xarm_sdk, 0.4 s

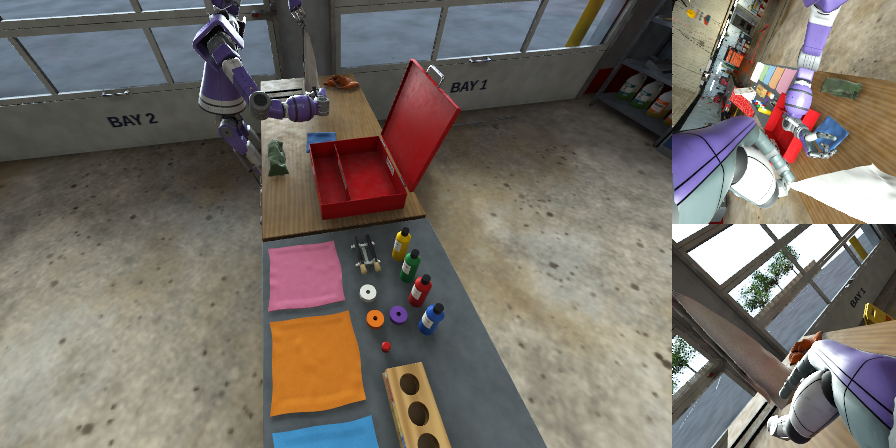R 400 -172 1049, -60 78 -20, 79 61 0, 13, tips 16 27 125, 15 67 125, 6 44 74, -10 40 66. L 408 -3 1307, 42 -8 -90, 20 98 0, 0, tips 10 -46 121, 20 -51 124, 6 -45 63, -10 -43 56. Base. Camera 277 -1669 1734, 10 64 -76, 98 -18 -2
right.set_servo_cartesian([399.7, -172.1, 1048.9, -178.6, -78.4, 126.2])
right.set_gripper_position(115)
right.move_thumb(15.6, 27.0, 124.6)
right.move_index(15.3, 66.6, 125.2)
right.move_middle(6.1, 43.5, 74.0)
right.move_ring(-9.9, 40.0, 65.9)
left.set_servo_cartesian([407.8, -3.1, 1307.2, 179.9, 25.6, 168.5])
left.set_gripper_position(0)
left.move_thumb(10.1, -45.9, 121.2)
left.move_index(19.6, -51.0, 123.8)
left.move_middle(6.4, -44.8, 62.9)
left.move_ring(-10.0, -42.9, 55.9)
base.move(0.0, 0.0, 0.0)

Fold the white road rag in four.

right.set_servo_cartesian([390.8, -141.3, 1045.2, -180.4, -78.3, 115.0])
right.set_gripper_position(119)
right.move_thumb(15.4, 27.1, 124.6)
right.move_index(15.1, 66.3, 125.1)
right.move_middle(6.3, 43.6, 73.8)
left.set_servo_cartesian([407.1, -3.3, 1307.3, 179.9, 25.6, 168.5])
left.move_thumb(17.6, -57.4, 116.5)
left.move_index(19.5, -38.2, 117.5)
left.move_middle(6.4, -44.3, 63.4)
left.move_ring(-9.9, -42.1, 56.5)
base.move(0.0, -0.1, 0.0)
